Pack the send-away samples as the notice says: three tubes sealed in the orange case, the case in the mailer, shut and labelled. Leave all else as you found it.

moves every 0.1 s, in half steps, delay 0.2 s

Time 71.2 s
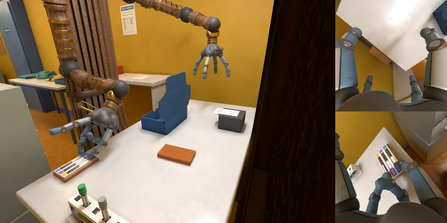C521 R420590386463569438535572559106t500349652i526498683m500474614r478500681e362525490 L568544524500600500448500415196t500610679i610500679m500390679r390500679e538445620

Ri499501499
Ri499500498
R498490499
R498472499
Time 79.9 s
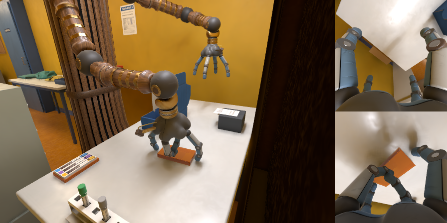C521 R504594387510597522542476587000t500498667i580500679m500490646r419500679e416513437 L568544524500600500448500415196t500610679i610500679m500390679r390500679e538445621

Ri484500499r517500499
Rt500522480i483500499
Rt500522479i484501498m500493499
Rt500522477
Rt500522475m500492498
Rt500523474m500492498r517501499
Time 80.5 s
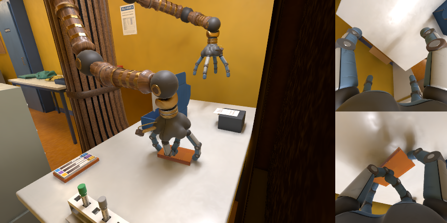C521 R504594387510597522542476587000t500498668i571499680m500492645r425499679e416513437 L568544524500600500448500415196t500610679i610500679m500390679r390500679e538445621

hold
hold
hold
R496480500
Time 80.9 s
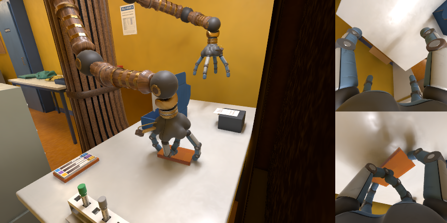C521 R504594387510597522542476587000t500497666i571500679m500493643r425500679e416513437 L568544524500600500448500415196t500610679i610500679m500390679r390500679e538445621

R494462499500504500500
R484464497499520502500
R469478496497536505500
R445484493495548506500
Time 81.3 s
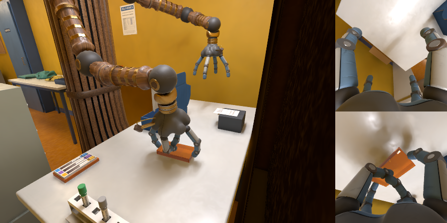C521 R503589386511597521545476586000t500496667i571500679m500493642r425499679e415514437 L568544524500600500448500415196t500610679i610500679m500390679r390500679e538445621

R427484491496554504500
R408484488496556504500
R393484483496558504500
R383486480496558503500
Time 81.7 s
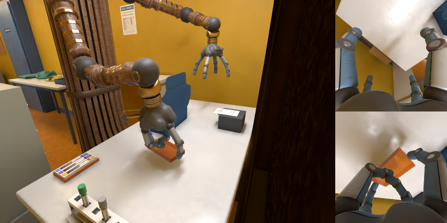C521 R490586384514598513575481564000t500496667i571500679m500493642r425499679e406519445 L568544524500600500448500415196t500610679i610500679m500390679r390500679e538444621

R376486479497556501500
R375490478498554499500
R376492477498554499500
R376494477499554497500
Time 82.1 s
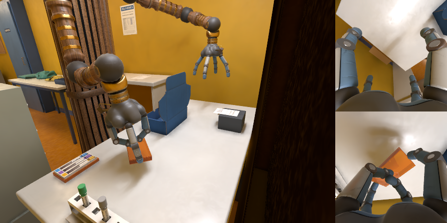C521 R465582380517599503595483526000t500496667i571500679m500493642r425499679e390525457 L568544524500600500448500415196t500610679i610500679m500390679r390500679e538445621

R379496478500556496500
R388500478500556496500
R402504481500554496500
R425506485501548494500
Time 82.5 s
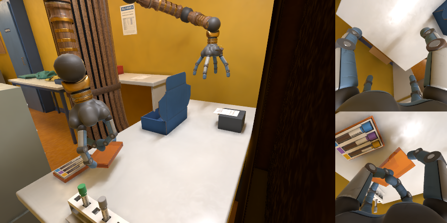C521 R438581374519598495597480484000t500496667i571500679m500493642r425499679e378527468 L568544524500600500448500415196t500610679i610500679m500390679r390500679e538445620

R448506492501538494500
R465508494499526497500
R476508495501514498500
R486506497500506500500
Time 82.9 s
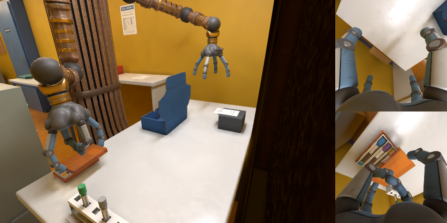C521 R424583371521597489585476453000t500496667i571500679m500493642r425499679e373527475 L568544524500600500448500415196t500610679i610500679m500390679r390500679e538445620

hold
hold
hold
hold
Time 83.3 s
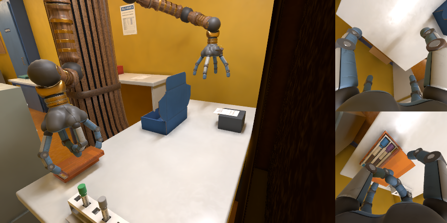C521 R421584371521597488583476449000t500496667i571500679m500493642r425499679e372527477 L568544524500600500448500415196t500610679i610500679m500390679r390500679e538445620

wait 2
Rt500512497m500491490
Rm500491488
Rt500512497m500491489
Rt500512496m500492490
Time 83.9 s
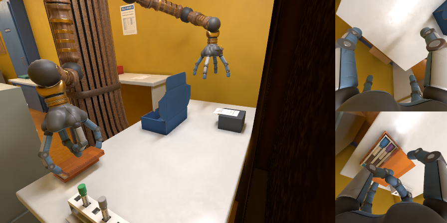C521 R422584371521597488583476449000t500497669i571500679m500494642r425499680e372527477 L568544524500600500448500415196t500610679i610500679m500390679r390500679e538445620

hold
Rm500492493
Rt500510494
hold
hold
